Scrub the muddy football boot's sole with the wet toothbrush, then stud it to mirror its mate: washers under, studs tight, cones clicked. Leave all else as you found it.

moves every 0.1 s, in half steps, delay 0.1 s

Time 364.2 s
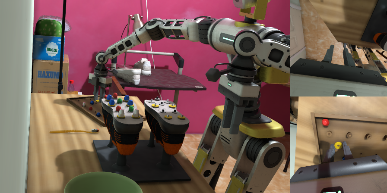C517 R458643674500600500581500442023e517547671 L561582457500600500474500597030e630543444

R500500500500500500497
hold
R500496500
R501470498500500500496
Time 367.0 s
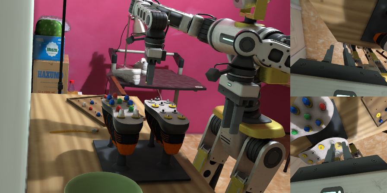C517 R513584556500600500487500599022e496523629 L561582457500600500474500597030e630543444

R512548472498480499500
R501544492498490499500
R500530500
R500514500
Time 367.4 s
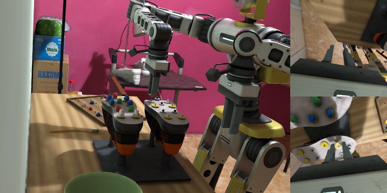C517 R516593551500600500473500596022e495527619 L561582457500600500474500597030e630543444

R500504500
hold
hold
R500502500500500500504
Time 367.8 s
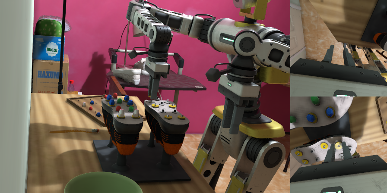C517 R516594551500600500473500596022e495528619 L561582457500600500474500597030e630543444

R498504499
R498506499
R498508499
R500510500
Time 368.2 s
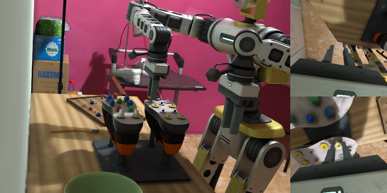C517 R516595550500600500473500596022e495528619 L561582457500600500474500597030e630543444

R500512500
R500512500
R500510500
R500508500
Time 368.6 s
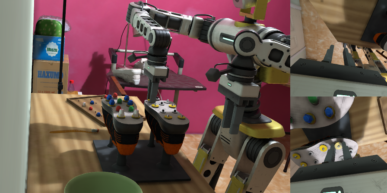C517 R515597550500600500473500596022e494529618 L561582457500600500474500597030e630543444

hold
R500500500
hold
hold
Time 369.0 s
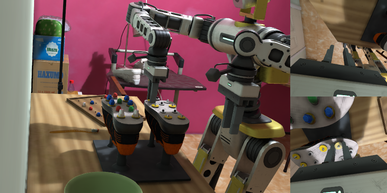C517 R515597550500600500473500596022e494530618 L561582457500600500474500597030e630543444

hold
hold
hold
R500500500500500500510
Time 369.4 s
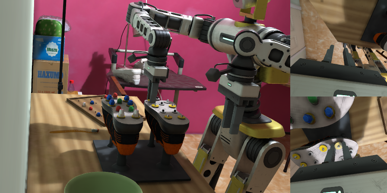C517 R515597550500600500473500596022e494530618 L561582457500600500474500597030e630543444

hold
hold
hold
R500494500
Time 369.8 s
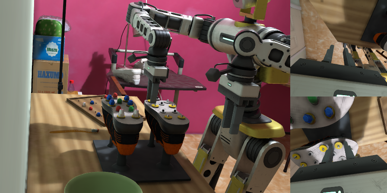C517 R515597550500600500473500596032e494530618 L561582457500600500474500597030e630543444

R499468502500502500500
R497444512500510500500
R491442546500532500500
R482458582500556500500
